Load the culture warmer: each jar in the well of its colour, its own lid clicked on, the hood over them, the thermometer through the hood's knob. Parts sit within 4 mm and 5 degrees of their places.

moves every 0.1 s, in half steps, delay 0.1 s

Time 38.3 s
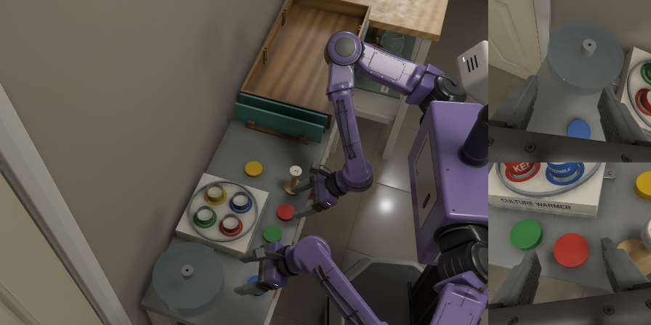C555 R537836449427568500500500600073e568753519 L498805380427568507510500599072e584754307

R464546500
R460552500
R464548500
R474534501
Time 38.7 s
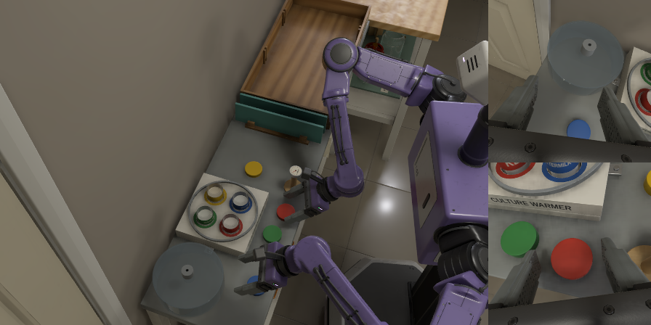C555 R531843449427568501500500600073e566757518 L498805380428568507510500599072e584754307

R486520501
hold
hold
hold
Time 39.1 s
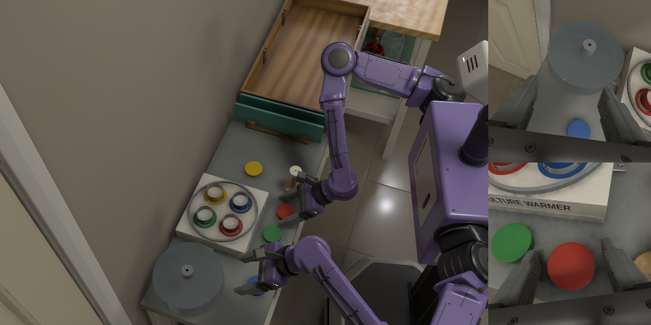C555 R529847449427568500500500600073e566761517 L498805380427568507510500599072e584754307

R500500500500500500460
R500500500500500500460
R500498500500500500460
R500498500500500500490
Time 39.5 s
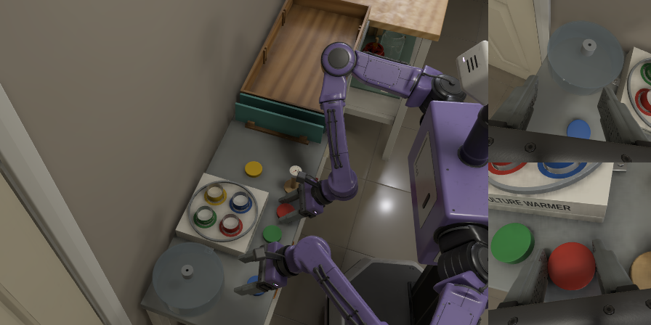C555 R529847449427568500500500600054e566761517 L498805380428568507510500599072e584754307

R500496500500500500490
R498482498500498500490
R494464497
R473440487500492498500
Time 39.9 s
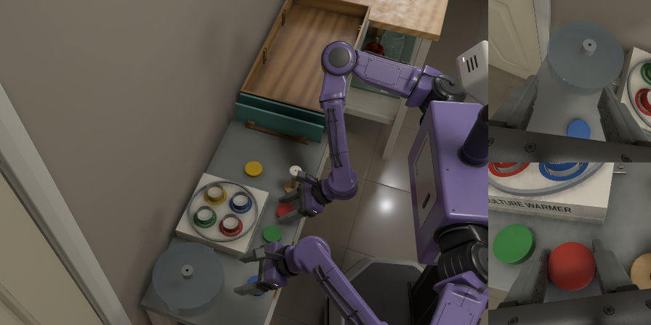C555 R529846449427568500500500600054e566760517 L498805380428568507510500599072e584754307

R448422479502486496500
R422414468501480492500
R408414461501476492500
R397418456499474490500
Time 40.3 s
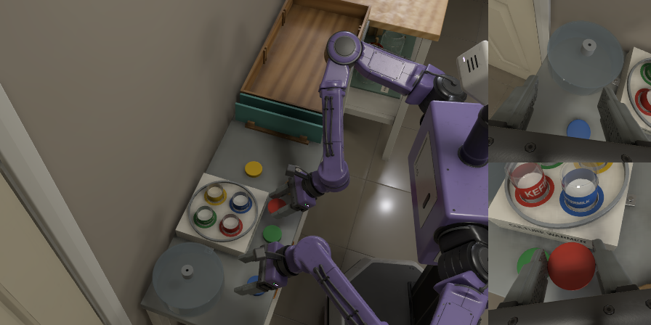C555 R520834445429571495492499600054e568754520 L499805380427568507510500599072e584754307

R391424453499472490500
R387432451499472492500
R387442451501472492500
R397466456499476494500
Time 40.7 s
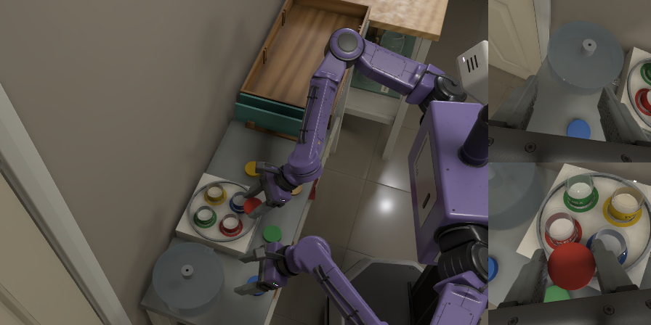C555 R502822438435575485477499597054e568751519 L498805380427568507510500599072e584754307

R414492464500482496500
R441522476500488496500
R467536487500492498500
R485534495
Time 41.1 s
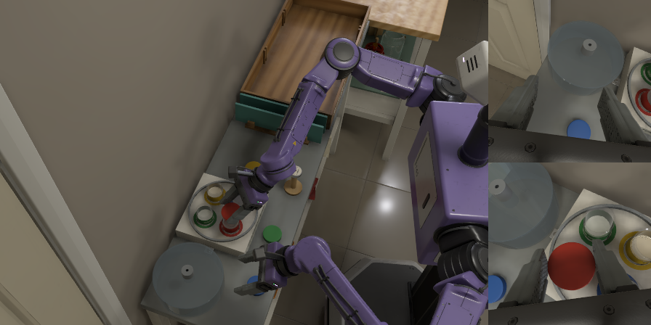C555 R489821432439577479467500594054e565754512 L498805380428568507510500599072e584754307

R496520498
hold
R502502500
hold
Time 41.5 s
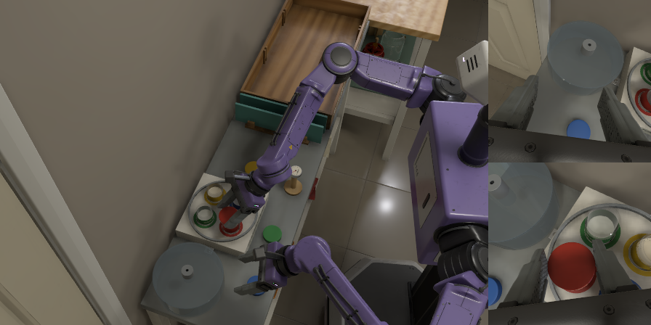C555 R488824431440577478466500594054e564757511 L498805380427568507510500599072e584754307

hold
R500506500
R502512500
R504512502
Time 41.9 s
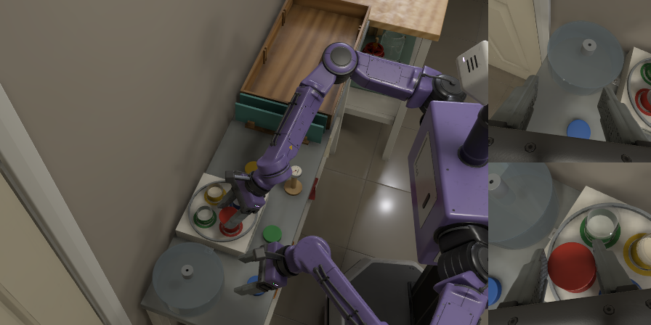C555 R488824432440577478466500594054e564757511 L498805380428568507510500599072e584754307

R508508503500500502500
R508506503497500512500
R506508503492500521500
R504506502492500521500
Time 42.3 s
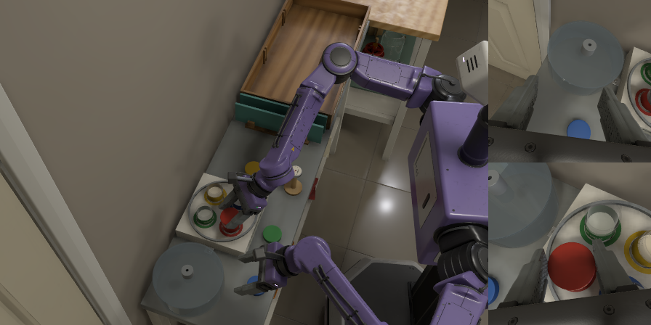C555 R489826432437574478466499594054e564757512 L498805380428568508510500599072e584754307

hold
hold
R500500500
hold
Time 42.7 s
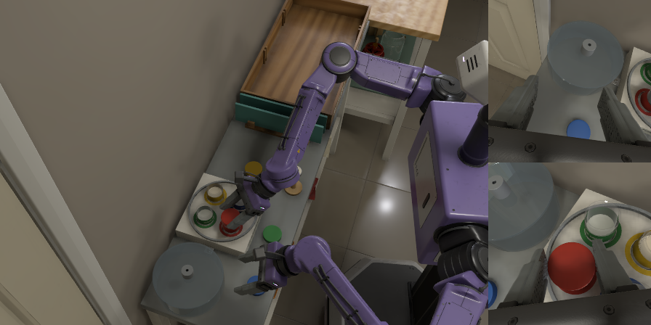C555 R489827432432569475466500594054e565759514 L498805380428568507510500599072e584754307

hold
R498508500
R498514500
R498520498500500502500
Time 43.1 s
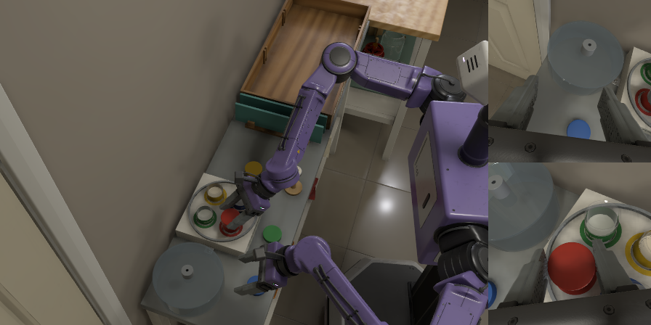C555 R489827432432569476466500594054e565759514 L498805380427568507510500599072e584754307

R500522498
R500526500
R500532500
R500532500
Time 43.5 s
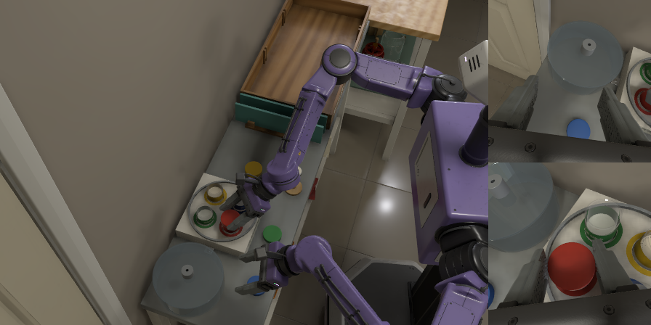C555 R489828432430567475466500594054e565761514 L499805380427568507510500599072e584754307

hold
L494504499
hold
hold
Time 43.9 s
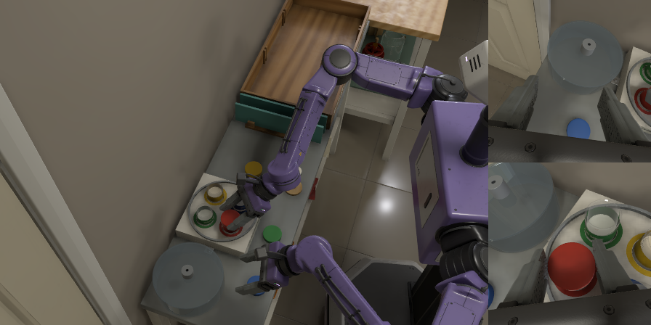C555 R489828432429566475466499594054e565761514 L499805380427568507510500599072e584754307

R500518500
R500506500
R500502500
R500502500502500496511
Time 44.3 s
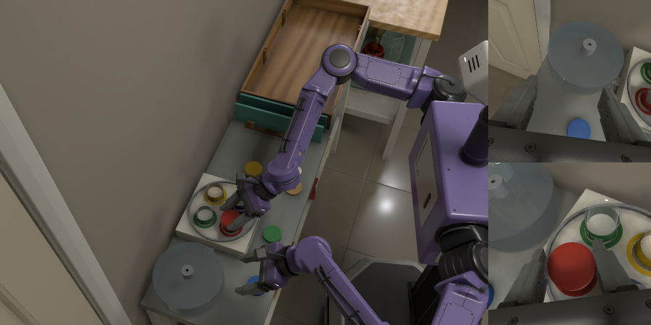C555 R489828432430567475466499594054e565761514 L499805380427568507510500599072e584754307

hold
R500500500500500498500
hold
hold
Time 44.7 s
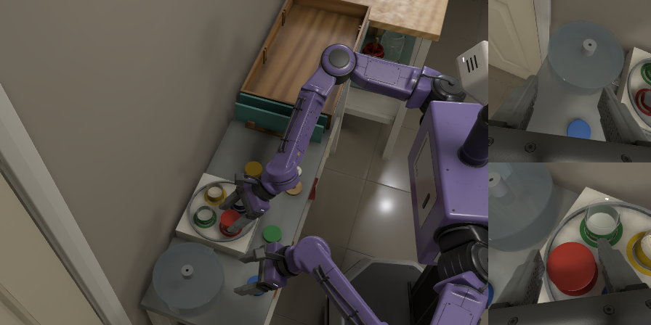C555 R489828432431568476466499594065e565761514 L498805380428568507510500599072e584754307

R500500500
hold
hold
R508486503
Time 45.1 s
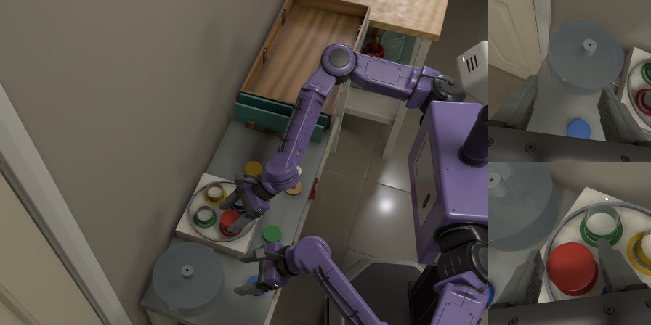C555 R489828432431568476466500594065e565760514 L498805380427568507510500599072e584754307

R517472508
R531462527
R539460550500502500500
R548472580500504500500
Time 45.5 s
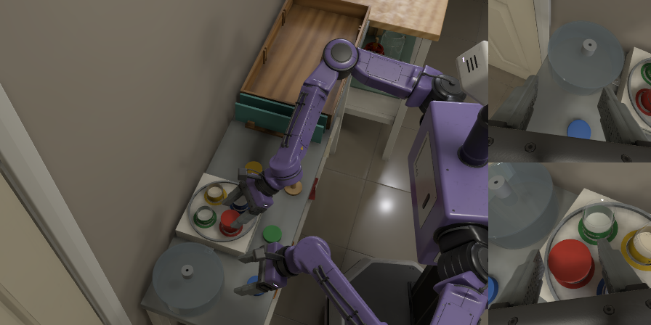C555 R492824434431568476466500594065e566758516 L498805380428568508510500599072e584754307

R551486604500508502508
R552502619500508502500
R551512626498510502500
R549520626498510500500
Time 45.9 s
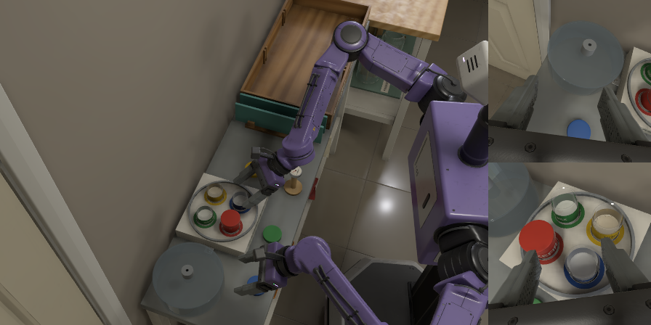C555 R500822451430568478470499595073e574755530 L498805380427568508510500599072e584754307

R549524626500510500500
R547528626500510500500
R547534624500510502500
R544542618500508502500
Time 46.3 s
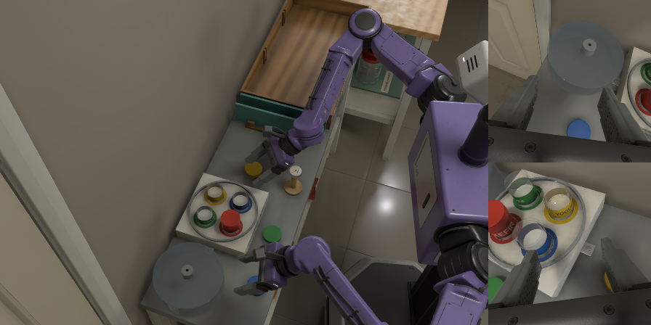C555 R507825471428567482475500597073e587757546 L498805380428568508510500599072e584754307

R541550606500506502500
R530550579500506500500
R519548550
R509532525
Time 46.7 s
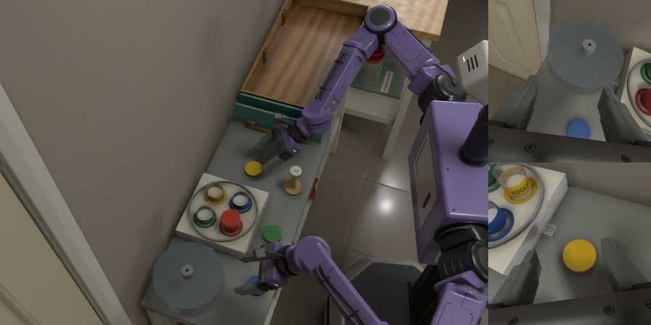C555 R513832486427566484478500598073e601762556 L499805380427568508510500599072e584754307

R503518510
hold
hold
hold
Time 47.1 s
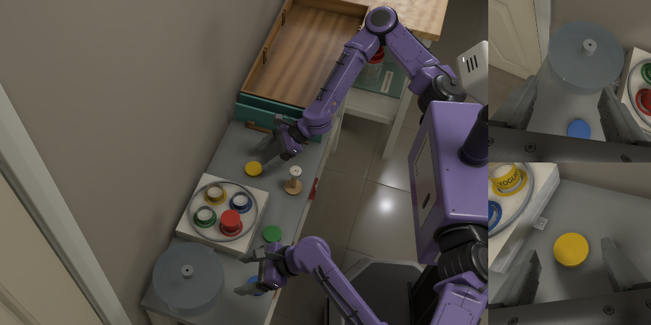C555 R514836489427566485479500598073e603764557 L498805380428568507510500599072e584754307

R492510499
R481522496
R467540491
R459550490
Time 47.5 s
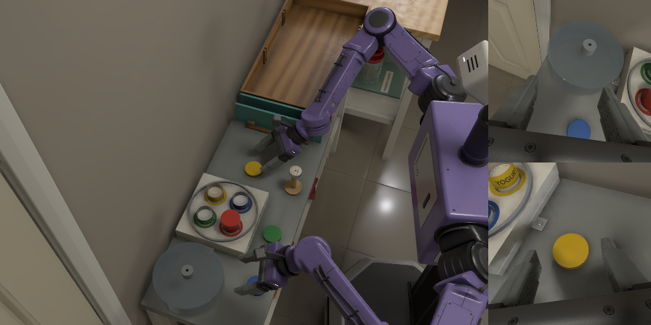C555 R513837489427566485480500598073e602765556 L499805380427568507510500599072e584754307

R459550490
R467540491
R481526494
hold
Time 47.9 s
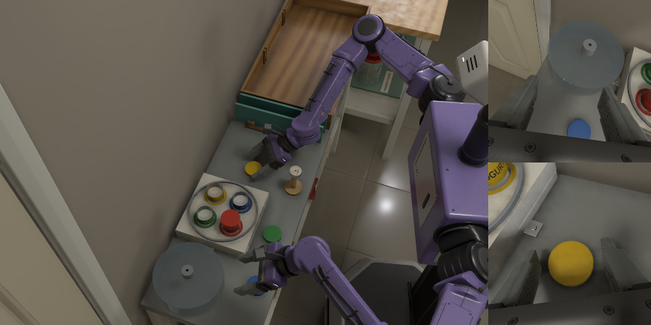C555 R506846487427567485480500598073e594767552 L498805380428569507510500599072e584754307

hold
hold
R500500500500500500460
R500500500500500500460
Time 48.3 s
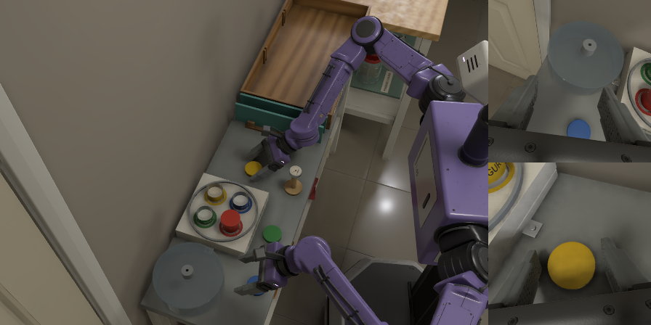C555 R506847487427566485479500598073e593768551 L498805380427568507510500599072e584754307

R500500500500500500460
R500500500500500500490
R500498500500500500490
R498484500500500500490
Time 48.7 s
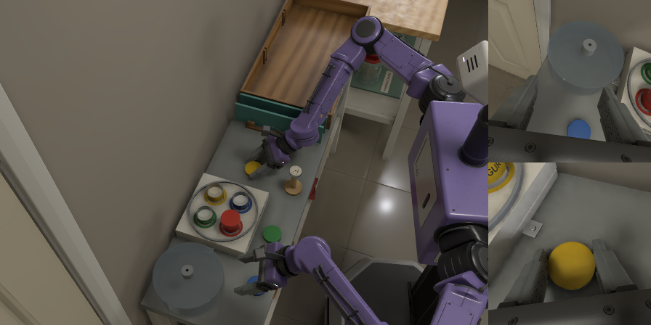C555 R506847487427566485479500598054e593768551 L498805380428568507510500599072e584754307

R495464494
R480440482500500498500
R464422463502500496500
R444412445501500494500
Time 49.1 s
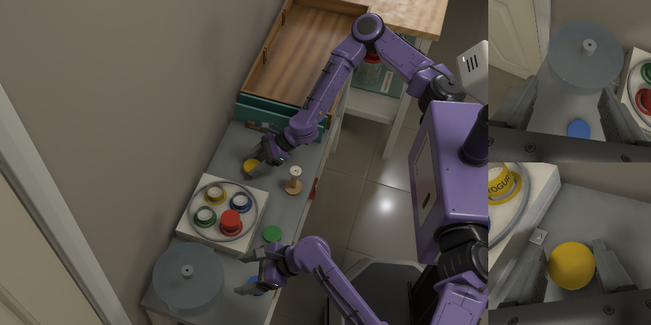C555 R504841486427567485480500598054e593766551 L499805380427568507510500599072e584754307

R433412432503500492500
R424418423503500490500
R422422419503500490500
R419432416501500490500
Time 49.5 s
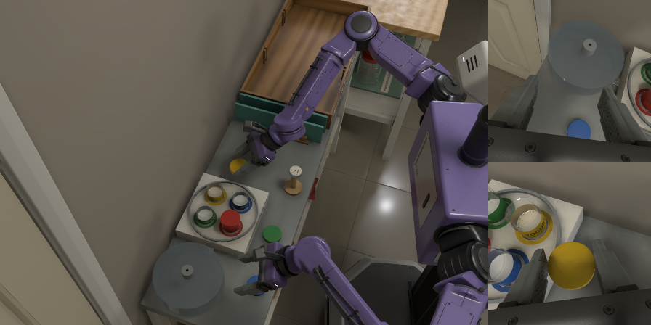C555 R493827475431571486479499598054e584756542 L498805380428568507510500599072e584754307

R419442416501500492500
R426466423499500494500
R440492438500500496500
R460520460500500496500
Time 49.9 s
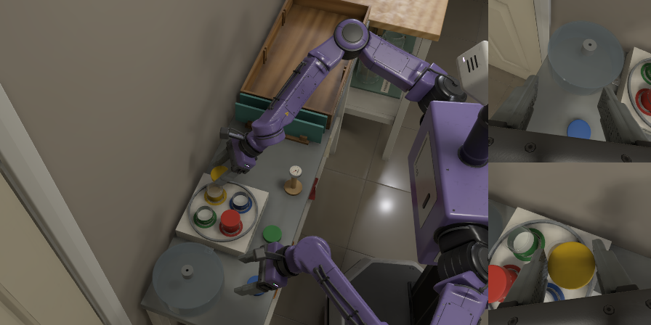C555 R480819462434574486479500598054e573751527 L498805380427568507510500599072e584754307

R478536478
R491532493
R498520498
hold
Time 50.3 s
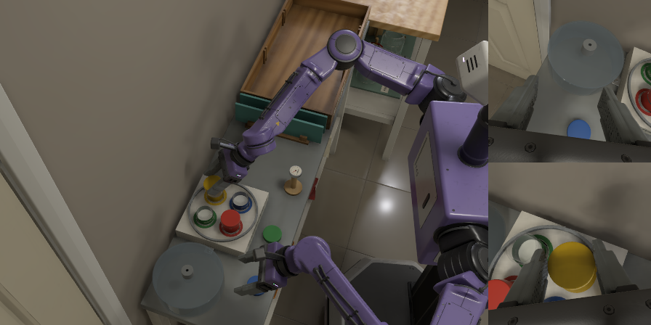C555 R476823458435575486479500598054e568754521 L498805380428568507510500599072e584754307

hold
hold
R500506500
R502510500
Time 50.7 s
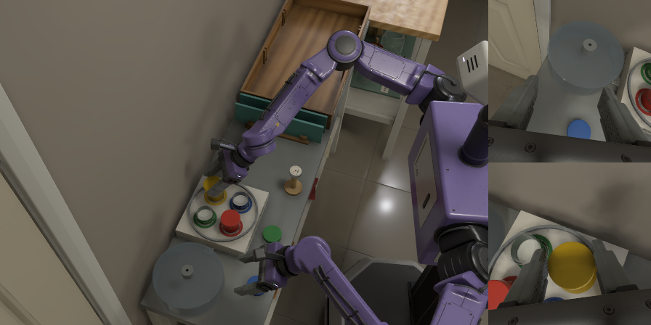C555 R476824458435575486479500598054e568754520 L498805380427568507510500599072e584754307

R504510502
R508508501500500502500
R508508503499500512500
R506508501496500522500
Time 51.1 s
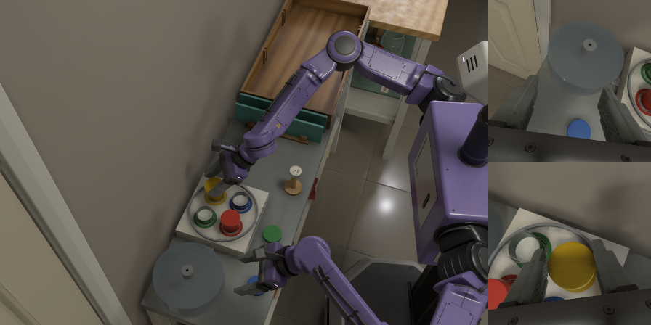C555 R477825458435575486480500598054e568755521 L498805380428568507510500599072e584754307

R504508500496500520500
hold
hold
R502500500
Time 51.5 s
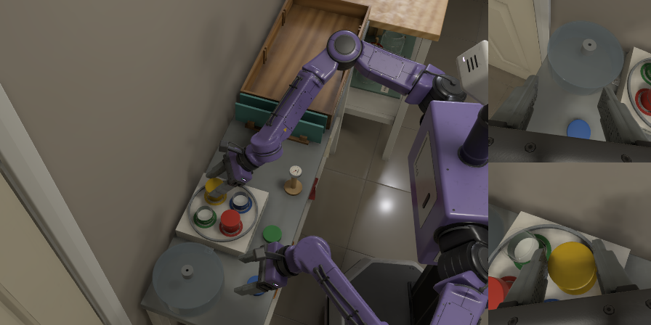C555 R477826458428568485480500598054e569757523 L498805380428568507510500599072e584754307

hold
hold
R498506500498500502500
R498514500
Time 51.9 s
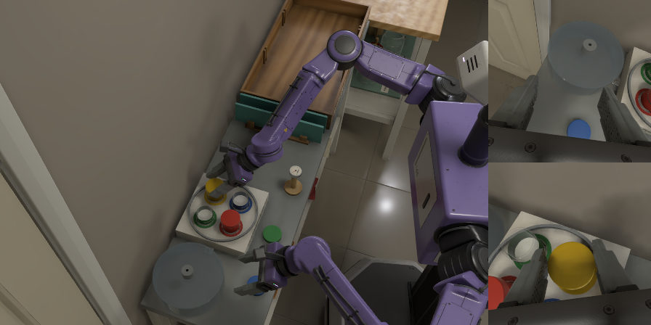C555 R477827458428567485480500598054e569757523 L498805380428568507510500599072e584754307

R498520500
R498522500
R500526500
R500532500
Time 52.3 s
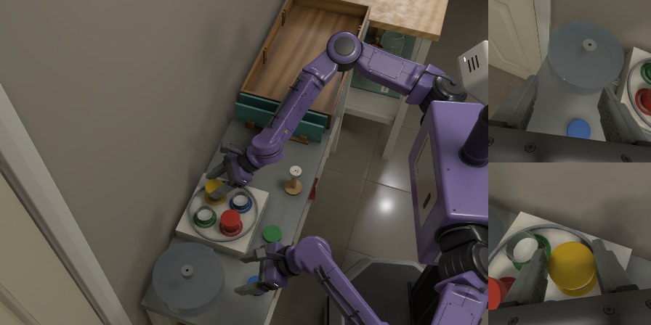C555 R477828458426566485480500598054e569758524 L499805380427568508510500599072e584754307

R500534500
hold
hold
hold
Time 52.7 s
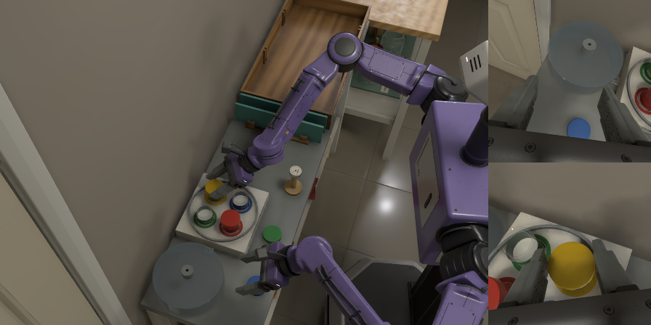C555 R477828458425565485480500598054e569759524 L499805380427568508510500599072e584754307

R498518500
R498506500
R498502500
R500502500502500496511
R500502500
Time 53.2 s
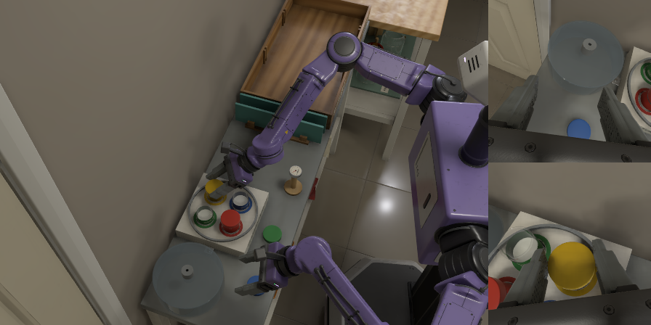C555 R477828458426566485480500598054e569758524 L499805380427568507510500599072e584754307

hold
hold
hold
R500500500
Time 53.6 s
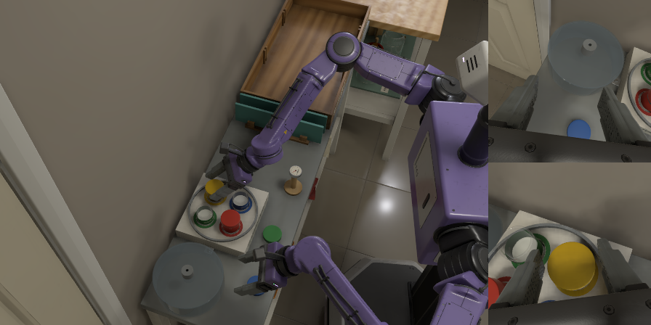C555 R477828458427567485480500598065e569758523 L498805380427568507510500599072e584754307

hold
hold
R511486505 L506512503500502500500
R521470514500502500500 L515528507500506500500
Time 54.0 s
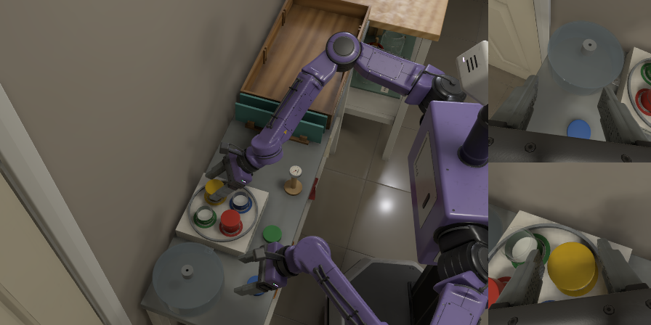C555 R477828458427567485480500598065e569758523 L498805380427568507510500599072e584754307

R540452540500508500500 L528552515500514500500
R555446567500514500529 L538574522500522500500
R566446594500520498500 L549590527500528500500
R570452614500524498500 L553600531500534500500
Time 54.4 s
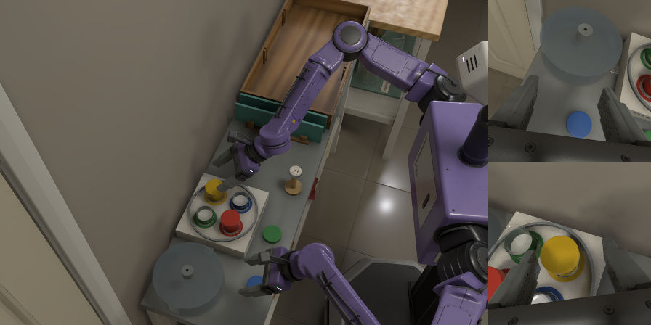C555 R483821465426566489484499599091e573753529 L503814383428568513518500598072e584757306

R571460624498528498500 L553602529500534500500
R569466630500530498500 L551596529500532500500
R569470630500532498500 L542580522502524500500
R569470632500532498500 L532560515502516500500
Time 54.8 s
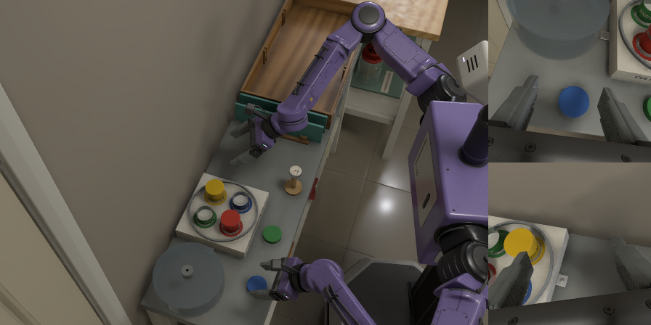C555 R493815482426567498497500600094e586749543 L510828387431568525534500594072e586763304

R569472632500532498500 L519534508
R569472632500530498500 L511516505500504500500
R567472628500528498500
R564474620500524498500
